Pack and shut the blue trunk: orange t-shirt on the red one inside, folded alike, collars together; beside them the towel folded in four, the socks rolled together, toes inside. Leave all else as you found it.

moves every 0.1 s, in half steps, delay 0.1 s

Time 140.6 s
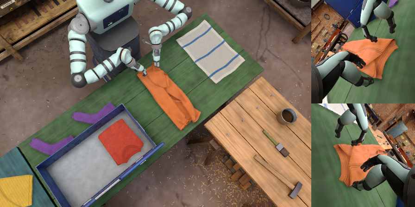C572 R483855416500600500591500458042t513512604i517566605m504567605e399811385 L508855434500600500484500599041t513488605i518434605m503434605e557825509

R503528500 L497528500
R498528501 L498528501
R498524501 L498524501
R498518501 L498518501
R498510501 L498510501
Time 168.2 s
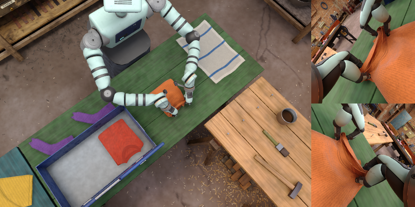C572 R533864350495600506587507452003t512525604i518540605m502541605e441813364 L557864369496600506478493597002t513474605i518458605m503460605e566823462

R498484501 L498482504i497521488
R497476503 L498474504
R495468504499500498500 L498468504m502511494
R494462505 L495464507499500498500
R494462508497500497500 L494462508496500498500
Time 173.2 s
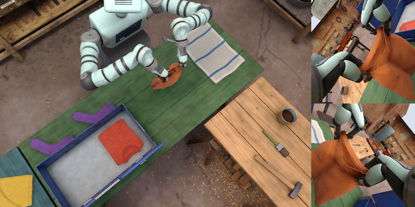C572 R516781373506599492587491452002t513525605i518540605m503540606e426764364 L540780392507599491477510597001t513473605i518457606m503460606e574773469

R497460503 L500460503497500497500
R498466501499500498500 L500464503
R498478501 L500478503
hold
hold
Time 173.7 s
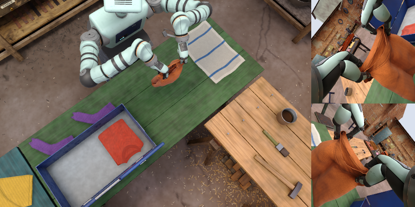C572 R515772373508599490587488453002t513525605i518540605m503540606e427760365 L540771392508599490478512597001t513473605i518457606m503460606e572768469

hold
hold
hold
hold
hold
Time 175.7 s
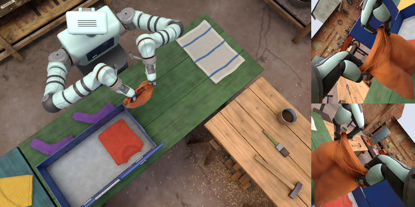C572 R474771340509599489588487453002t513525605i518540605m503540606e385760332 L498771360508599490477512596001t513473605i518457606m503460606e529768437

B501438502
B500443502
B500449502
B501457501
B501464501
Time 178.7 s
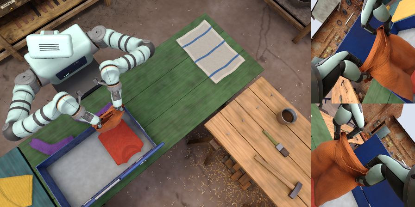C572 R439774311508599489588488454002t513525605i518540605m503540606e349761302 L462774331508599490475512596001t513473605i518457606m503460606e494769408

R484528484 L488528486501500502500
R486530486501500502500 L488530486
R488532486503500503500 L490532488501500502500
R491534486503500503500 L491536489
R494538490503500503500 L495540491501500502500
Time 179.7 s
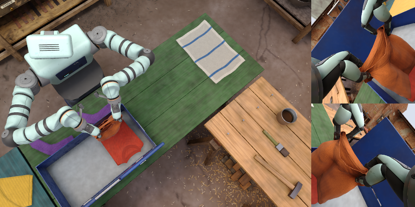C572 R434795304504600495588494453002t513525605i518540605m503540606e343773298 L459795324504600494476507597001t513473605i518457606m503460606e494781403

R500546500504500502500 L501548502504500505500
R500544500505500503500 L501546502503500503500
R501544502505500503500 L501544502505500503500
R503542500503500503500 L503542500505500503500
R503538497504500505500 L503540497504500505500
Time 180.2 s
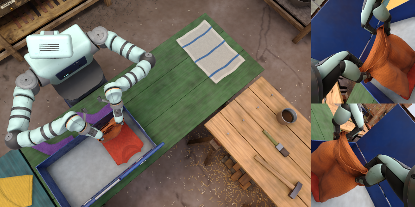C572 R435809304501600499588499453002t513525605i518540605m503540606e343780296 L459809324501600499476501597001t513473605i518457606m503460606e495790403

R505536493505500503500 L506536495505500503500
R507532489505500503500 L508532491505500503500
R510530487505500503500 L511530485504500505500
R513526484505498503500 L514528486504500505500
R514524483505500503500 L514524486504500502500
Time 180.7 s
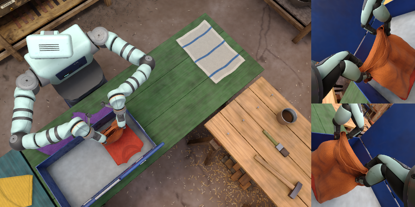C572 R437819301497600503588504453002t513525605i518540605m503540606e345785296 L461819321497600503476496597001t513473605i518457606m503460606e495796403

R513522484504500502500 L514520486504500502500
R511516485501500502500 L513516487503500503500
R506508492501500502500 L506508492501500502500
hold
hold
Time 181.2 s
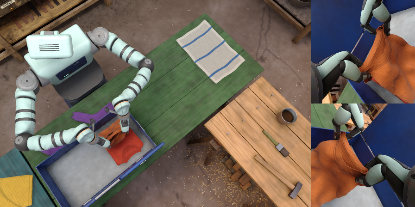C572 R440825297495600507588508454002t513525605i518540605m503540606e348789296 L464825317494600507476492597001t513473605i518457606m503460606e493800401

hold
hold
hold
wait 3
R503502495501500502500 L505504496501500502500
R508510488503500503500 L511510488503500503500
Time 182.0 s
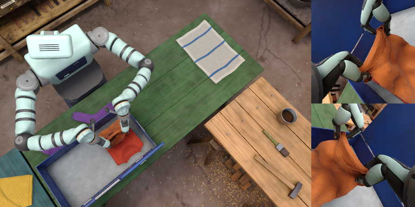C572 R440825297495600507588508454002t513525605i518540605m503540606e348789296 L464825317495600507476492597001t513473605i518457606m503460606e493800401

R513516484505500503500 L516514484505500503500
R514518483505500503500 L514518483505500503500
R515518480503500503500 L513520481504500505500
R515520480504500505500 L516522482504500505500
R515524480505500503500 L516524482505500503500
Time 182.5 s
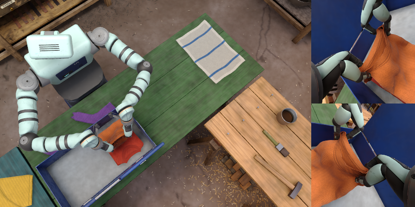C572 R444830292491599511588513454002t513525605i518540605m503540606e353792296 L468830312491599511476487596001t514473605i518457606m503461606e491802398

R516526482505500503500 L516526482505500503500
R514528483507500505500 L516528482507500505500
R513530481507500505500 L516530484507500505500
R513530481507500505500 L513532484507500505500
R513530484507500505500 L513532484507500505500
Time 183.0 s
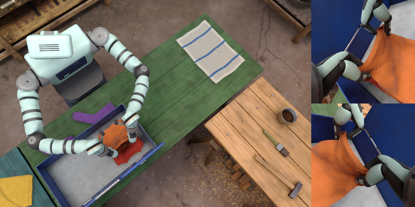C572 R448839286487598517587520455002t513525605i518540605m503540606e359797298 L472838306487598517477480595000t514472604i518457606m503462605e486805393

R511530485507500505500 L513532487507500505500
R510528487507500505500 L511530488507500505500
R507528489505500506500 L509528489507500505500
R506526492504500505500 L508526491505500503500
R506522492505500503500 L508524494505500503500
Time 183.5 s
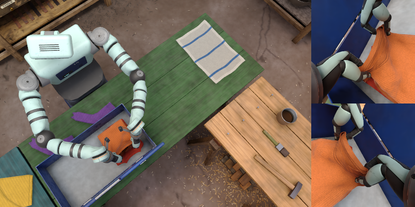C572 R451848282482595524586528457002t513525605i518540605m503540606e367801301 L475848302481595524478472593000t514472605i518457606m503462605e480807387

R505518493505500503500 L505520496
R502510499 L502510499501500502500
hold
hold
hold
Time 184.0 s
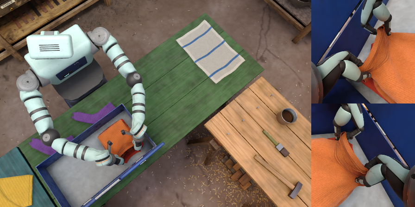C572 R453852280479594528585531458002t513525605i518540605m503540606e372804303 L477852300479594527479468592000t514472605i518457606m503462605e476808384

hold
hold
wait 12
R497498503496500498500t503531487i497482490m501490494 L500500506497500497500t502472487i497521489m501507495
R497502503493500495500t501516495i499498498m500504499 L500502506493500495500t500487495i499505497m500493500
R497502503492500494500t500493500i501521502m500520501 L498502504493500495500t499510500i500482501m500477502
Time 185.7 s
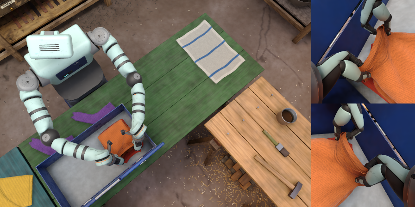C572 R453853280480594526585530457002t513525605i518540605m503540606e371804303 L476853300480594526478469593000t514472605i518457606m503462605e477808384

R498502501492498494500t500481500i500531501m500529500 L500502503493500495500t498522500i499474500m499468501
R498504501493500495500t500477500i499528499m500526499 L500502503491500495500t498527500i499472498m500474499
R500502503493500495500i499519498m500517499 L498502501492500494500t499518500i499482498m500484498
R500498503492500494500t500494499i499507499 L500500500493500495500t500507500i500492499m500493499
R500498500492500494500t500499500i500502500 L501498502493500495500t500501500i500499500
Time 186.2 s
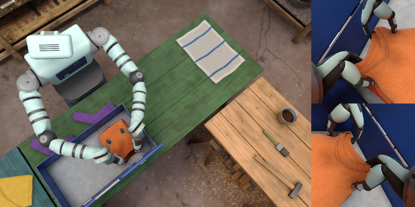C572 R453854280485597519587522456051t513507605i518571605m503570605e367805301 L477854300485597520477477595051t513493604i517429605m503430605e480811388

R502496499492500494500 L501496502492500494500
R503496500492500494500 L500496500492500494500
R501498502493500495500 L502496499491500495500
R500498500493500495500 L503496500491500495500
R502496499492500494500 L502498499492500494500
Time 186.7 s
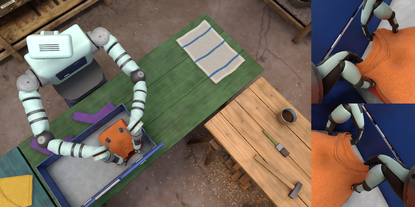C572 R454855279490599512588514454054t513506605i518573605m503573605e365806300 L478854299490599512476486596054t513494604i517427605m503427605e482812390

R502494499492500494500 L502498499492500494500
R502496499492500494500 L500496500493500495500
R502498499492500494500 L500496500493500495500
R500498500492500494500 L502496499492500494500
R500496500492500494500 L503496500492500494500
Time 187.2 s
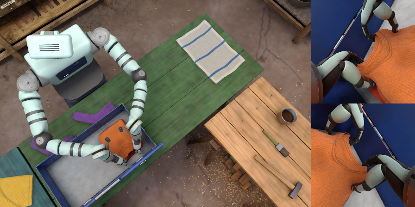C572 R455854278496600505588506453054t513506605i518573605m503573605e362807300 L478855297496600505475494597054t513494604i517427605m503427605e483814392

R502496499493500495500 L503496500492500494500
R502496499493500495500 L502496499492500494500
R502496499492500494500 L500496500492500494500
R500496497492500494500 L500496500493500495500
R500490500495500497500 L500492500495500497500
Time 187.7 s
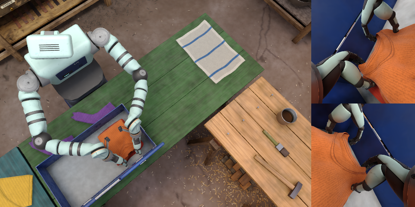C572 R455854277502600498588497453054t513506605i518573605m503573605e360808299 L480854296502600498475503597054t513494604i517427605m503427605e484815394

R500484500496500498500 L500486500
R500482500 L501482502497500500500
R501482502499500498500 L501480502
R500482503499500498500 L501480502499500498500
R498480501499500498500 L501480502497500497500
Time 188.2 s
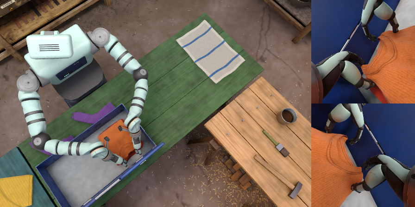C572 R456851276504600494588494453054t513506605i518573605m503573605e360807299 L480851296503600494475506597054t513494604i517427605m503427605e485815394

R500480500499500498500 L500480500
R501480502497500500500 L498480501499500498500
R498474504 L497474505
R495466507499500498500 L495468507
R494462508 L495464507
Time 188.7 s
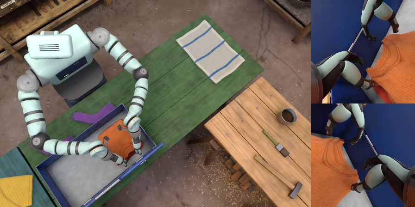C572 R456846276505600493588493454054t513506605i518573605m503573605e359805299 L480846296505600493476508597054t513494604i517427605m503427605e486812394

R494462508 L494462508
R494464508 L495462509
R495464507 L496464508
R496464508 L495464507
R495462509 L494462508
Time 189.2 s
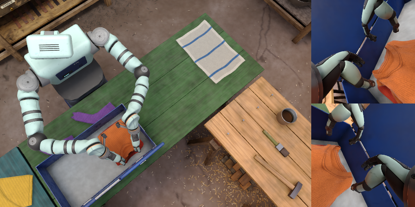C572 R455837277505600493588492454054t513506605i518573605m503573605e358800298 L479837297505600493476508597054t513494604i517427605m503427605e487808394

R490456513 L490456513
R486450517 L487450519
R485448520 L485448520
R485448520 L484448521
R487448522e494468500 L485448520
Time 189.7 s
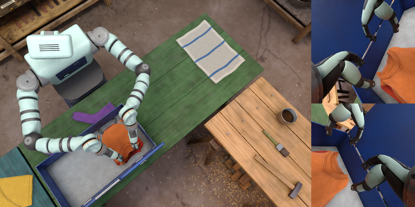C572 R452825281506600492588492454054t513506605i518573605m503573605e355794297 L476825300505600493476508597054t513494604i517427605m503427605e489802395

R488452520 L487452519
R492470512 L492470512
R497488505 L497488505
hold
R498498501
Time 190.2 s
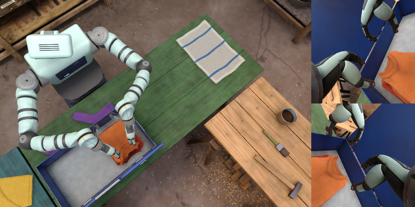C572 R450816284505600493588492454054t513506605i518573605m503573605e354788296 L474816304505600493476508597054t513494604i517427605m503427605e490798396

hold
hold
B500502500
B499507500
L501498504 B498514500
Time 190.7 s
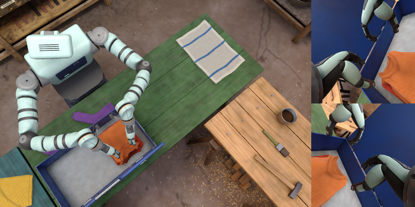C572 R450816284506600493588492454054t513506605i518573605m503573605e354788297 L474816304505600493476508597054t513494604i517427605m503427605e490798396

B498522500
B497530500
B496537500
B495543501
B494548501
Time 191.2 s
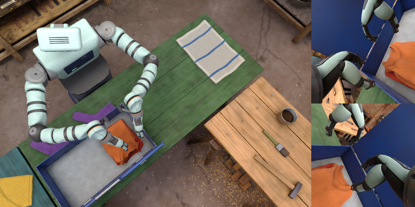C572 R462817295505600493588492454054t513506605i518573605m503573605e364788306 L486817315505600493476508597054t513494604i517427605m503427605e500798406

B494553500
B494558500
B493563501
B492565501
B492567501
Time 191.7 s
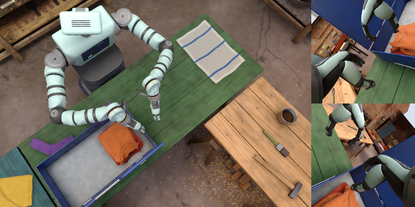C572 R485817318505600493588492454054t513506605i518573605m503573605e386788328 L509817338505600493475508597054t513494604i517427605m503427605e522798428

B492569501
B492570501
B492570500
B493568500
B493566501
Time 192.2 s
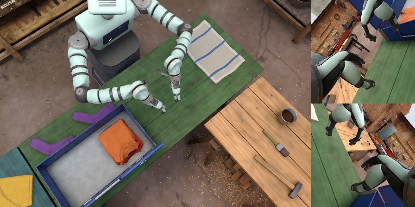C572 R512816346505600493588492454054t513506605i518573605m503573605e413788355 L537817366505600493475508597054t513494604i517427605m503427605e549798455

B493563501
B493560501
B493555501
B494550500
B495545500
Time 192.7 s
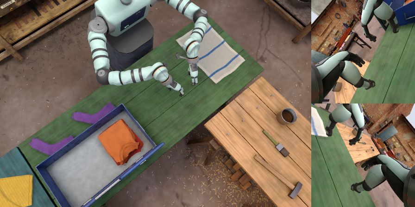C572 R537816370505600493589492454054t513506605i518573605m503573605e438788380 L561817390505600493475508596054t513494604i517427605m503427605e574798480

B496539500
B497531500
B497524500
B498517501
B499510500
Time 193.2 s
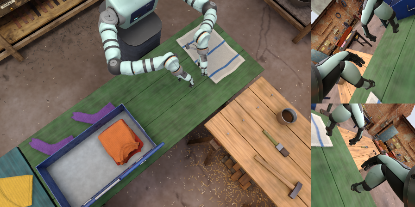C572 R550817383505600493589492454054t513506605i518573605m503573605e452788394 L574817403505600493475508596054t513494604i517427605m503427605e588798494

B500505502
B502510510
B504522523
B506535535
B508546546
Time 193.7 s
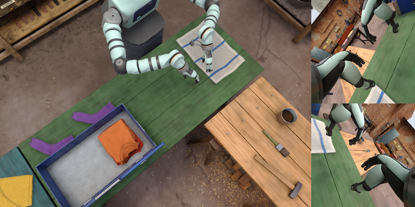C572 R562817390507600494591491459054t513506605i518573605m503573605e463788397 L585816411506600494470507595054t513494604i517427605m503427605e595798503

B509554554
B509558558
B509559560
B509557558
B508553553
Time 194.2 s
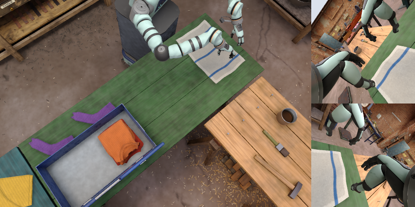C572 R617817432507600494597492479054t513506605i518573605m503573605e515788415 L635817457507600495450508586054t513494604i517427605m503427605e622798546

B507544545
B506534535
B504522522
B502509509
hold
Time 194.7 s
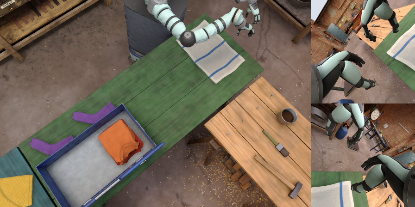C572 R645816464507600495599492492054t513506605i518573605m503573605e550788435 L660817491507600495439508579054t513494604i517427605m503427605e637797580

hold
hold
hold
hold
hold
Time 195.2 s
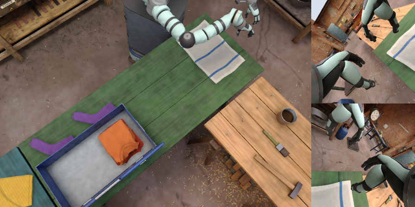C572 R644817462508600495599492492054t513506605i518573605m503573605e551788436 L659817490507600496439508579054t513494604i517427605m503427605e637798581

hold
hold
hold
R502502499500498500500t500503500i500497500m500497500 L489500509500506500500t500497500i500504500m500503500
R505508496t500505500i500495500m500495500 L482504515501512502500t500494500i500506500m500505500
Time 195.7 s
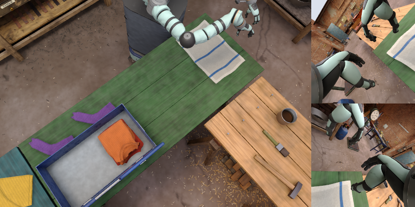C572 R644817462508600495599492493054t513506605i518573605m503573605e551788436 L658817490507600496440508580054t513494604i517427605m503427605e637798581

R503512495500498500500i500495500m500495500 L476506518501516502500m500505500
R503514495501496502500t500504500i500496500m500496500 L473508517501516502500t500497500i500502500m500501500
R505514493500496503500t500506500i500495500 L471508519501518502500t501488499i500508499m500504499
R505514491500496500500t500501500i500499500 L469508519501520502500t500498500i500502500m500501500
R505516491500496500500t500506499i500495499m500497499 L465512521503520503500t501488498i500508499m500506499
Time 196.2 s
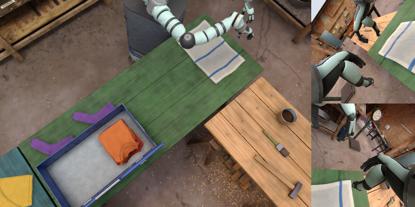C572 R646821460507600496600493496041t513512605i518566605m503567605e551791436 L651819494506600496453506588038t513485604i517436605m503433605e638801587

R507518489501496502500t500499500i500501500m501500500 L464514522503522503500t499504500i500497500m500500501
R508518491501494502500m500501500 L462514524503522503500m500499500
R507518489m500501500 L460516523503524503500i500495501
R507518489500496503500 L457516523503524503500m500499500
R508520488500494503500 L455516524503524503500
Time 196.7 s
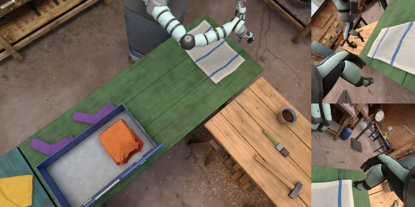C572 R648827456505600497600495500041t513512605i518566605m503567605e552795436 L641824500503600497473504596041t512487604i517434605m503433605e638805593

R508520488500494500500 L454520526503526503500t500501500
R508520488500494500500 L454520526504526502500
R508522488501494502500 L454520526504526502500
R507522486501496502500 L452522524503526503500
R505520488501496502500 L452522524501526502500
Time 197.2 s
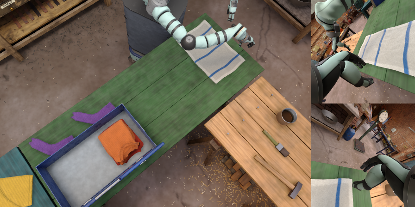C572 R651834453504600498600497506041t513512605i518566605m503566605e554799438 L629831507501600499497501600042t512488604i517434605m503433605e638809599

R507520489501494502500 L452522524501524502500
R507520489 L451522523501524502500
R507520489498496501500 L453522521501524502500e491530508
R507518489498494501500 L453524521501524502500
R507516489500496500500 L453524521500522500500
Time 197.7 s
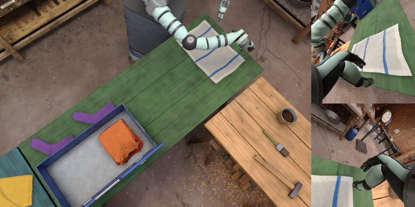C572 R654840449502600499599498510041t513512605i518566605m503566605e556802440 L616838513500600500521500598042t512488604i517434605m503433605e636816603

R505516491501496502500 L454522520500520500500
R505516491501496502500 L457522518500520500500
R505516491500496500500 L459522516501520502500
R505514493500496500500 L462520517501518502500
R503510495 L465518514500516500500
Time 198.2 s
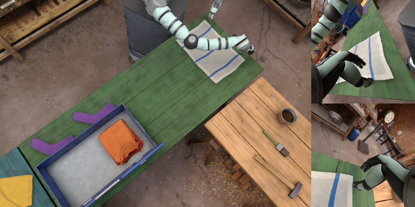C572 R656846446501600500599499515041t513512605i518566605m503566605e559805443 L604845518500600500540500592042t512488604i517434605m503433605e634822606

R502508496498498501500 L469514513500512500500
L481506508500508500500
R497498500
L498498501
hold
hold
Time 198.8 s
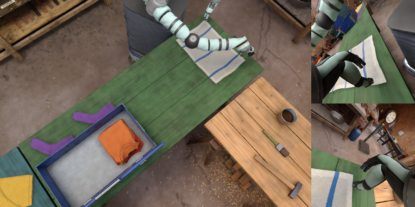C572 R657848445500600500599500516041t513512605i518566605m503566605e561806445 L599848520500600500547500588042t512488604i517434605m503433605e633824606

hold
hold
L500498500
hold
L498498501
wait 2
R497504503500498500500 L497506500
R495514504500496500500 L497514500500502500500
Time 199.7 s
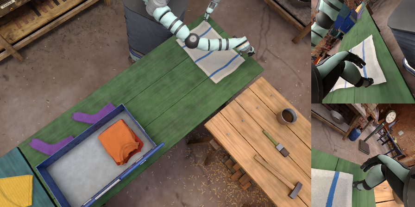C572 R657848445500600500599500516041t513512605i518566605m503566605e561806445 L599848520500600500547500588042t512488604i517434605m503433605e633825606

R494520505500496500500 L497520500500504500500
R494522505500496500500 L496524498500504500500e489526499
R494526505500494500500 L496526498500504500500e487530497
R494526502500494500500 L497526500
R494526502500496500500 L497528500500502500500
